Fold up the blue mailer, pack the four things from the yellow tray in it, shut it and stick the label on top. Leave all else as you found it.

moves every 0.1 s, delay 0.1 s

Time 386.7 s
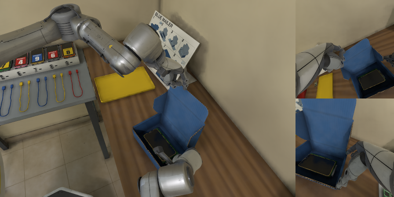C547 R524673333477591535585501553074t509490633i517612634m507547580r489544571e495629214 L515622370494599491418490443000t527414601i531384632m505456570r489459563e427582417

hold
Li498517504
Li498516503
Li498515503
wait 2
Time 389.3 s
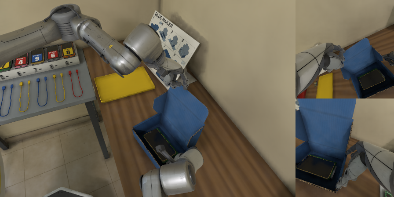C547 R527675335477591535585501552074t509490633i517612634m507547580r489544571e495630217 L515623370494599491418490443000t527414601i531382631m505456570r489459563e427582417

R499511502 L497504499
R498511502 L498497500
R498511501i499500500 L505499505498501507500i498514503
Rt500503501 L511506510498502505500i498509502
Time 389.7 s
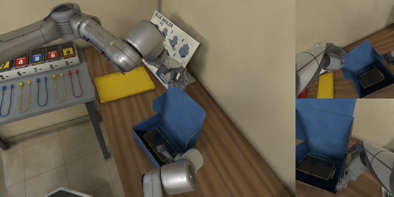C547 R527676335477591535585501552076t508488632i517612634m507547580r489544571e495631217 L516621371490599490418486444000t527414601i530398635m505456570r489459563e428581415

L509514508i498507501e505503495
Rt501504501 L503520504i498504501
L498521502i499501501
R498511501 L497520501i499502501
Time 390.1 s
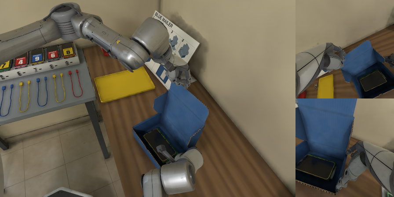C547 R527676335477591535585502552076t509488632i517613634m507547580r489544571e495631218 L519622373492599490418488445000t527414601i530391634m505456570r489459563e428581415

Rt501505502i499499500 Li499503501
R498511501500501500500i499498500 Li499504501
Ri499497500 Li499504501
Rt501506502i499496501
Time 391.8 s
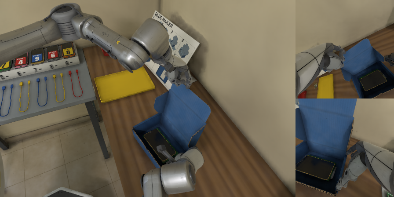C547 R527676336478591536586501552075t508487632i517610635m507547580r489544571e495632217 L518621373489599490418485445000t527414601i531394635m505456570r489459563e429580415

L499487500i500491498
Rt502512503 Li501486496
Rt502511503
Rt501510503 Li501493498
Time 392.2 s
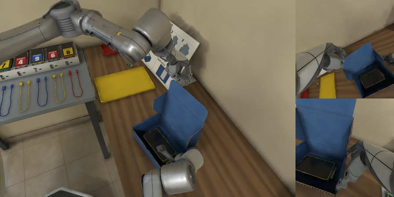C547 R527676336478591536586501552075t508488632i517610635m507547580r489544571e495631217 L518617373487599489418483445000t527414601i531386633m505456570r489459563e429578414

Rt501509502 Li500497499
Rt501508502
Rt501508501
Rt501507501i498488502
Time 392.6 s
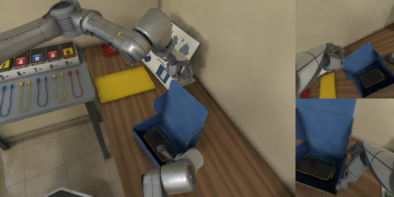C547 R527676336478591536586501552075t508487632i517610635m507547580r489544571e495632217 L518617373487599489418483445000t527414601i531382631m505456570r489459563e429578414

hold
Ri498488503 L499501502
hold
hold
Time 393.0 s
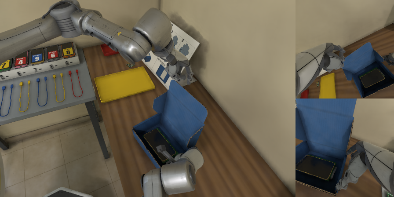C547 R527676336477591535585501552075t508488632i516610635m507547580r489544571e495631217 L518617373487599489418483445000t527414601i531382631m505456570r489459563e429578414

hold
Ri499488502
hold
hold
hold
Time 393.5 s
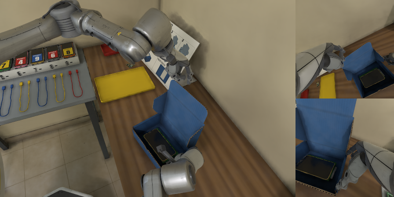C547 R527676336477591535585501552075t508488632i516610635m507547580r489544571e495631217 L518617373487599489418483445000t527414601i531382631m505456570r489459563e429578414

hold
hold
hold
L500500501
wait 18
Ri500488503
hold
hold
hold
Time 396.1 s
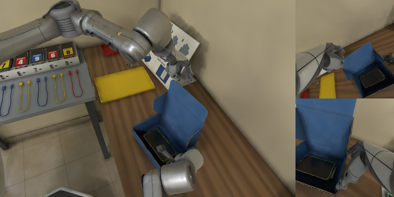C547 R527676335477591535586501552075t508488632i517610635m507547580r489544571e495631217 L518617373487599489418483445000t527414601i531382631m505456570r489459563e429578414

Ri499488502
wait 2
L501510502
L503520504
L502525503
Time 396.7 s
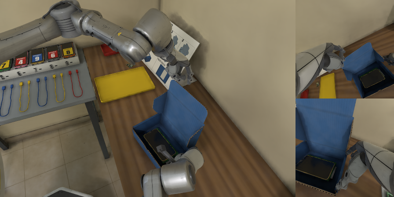C547 R527676335477591535586501552075t509488632i517610635m507547580r489544571e495631217 L518619373487599489418483445000t527414601i531382631m505456570r489459563e429580414

L498522501
L488513493
L478501487500500501500e494498506
L472496482499500502500
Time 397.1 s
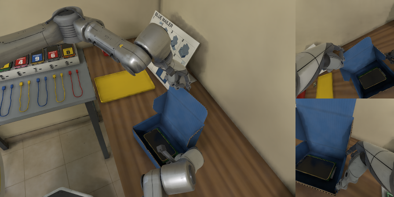C547 R527676336478591536586501552075t508488632i517610635m507547580r489544571e495632217 L516627371487599489418483445000t527414601i531382631m505456570r489459563e428583416

L470497481
L468501480498500503500
L465505478497500504500
L464509477497500504500
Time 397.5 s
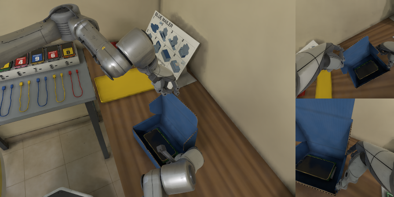C547 R527676336478591535586501552075t508488632i517610635m507547580r489544571e495632217 L503626363484598487419480445000t527414601i531380630m505456570r489459563e425584419

L465512478498500504500
L467516478498500504500i500503501
L470518480498500504500i500504502
Ri498488502 L480513488
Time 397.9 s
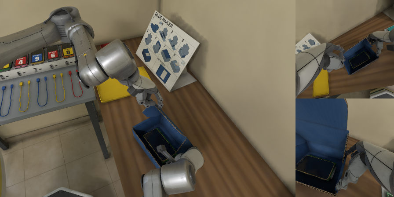C547 R527676336478591535586501552074t509488632i517609635m507547580r489544571e496632217 L489632353481597485420476445000t527414601i531376628m505456570r489459563e424588420

L492507495499501503500i501507503
hold
L499501500i500509504
Li501510504
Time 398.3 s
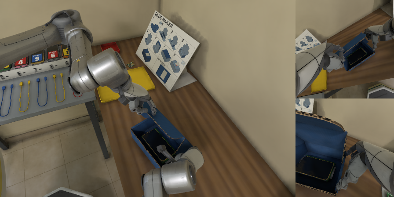C547 R527676336477591535585501552073t509488632i517607635m507547580r489544571e496632217 L485634351479597484420474445000t527414601i531374628m505456570r489459563e424588420

L499501500i501511505
Li500514505
Li500515505
Li500516505
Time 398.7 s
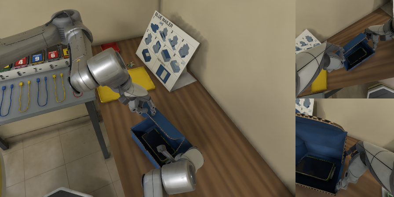C547 R527676336476591535585502552070t509488632i515601636m507547580r489544571e496632217 L485634351479596484420474445000t527414601i531381631m505456570r489459563e424588420

Ri500502500
Ri501512498
Ri502513498
Li501504501
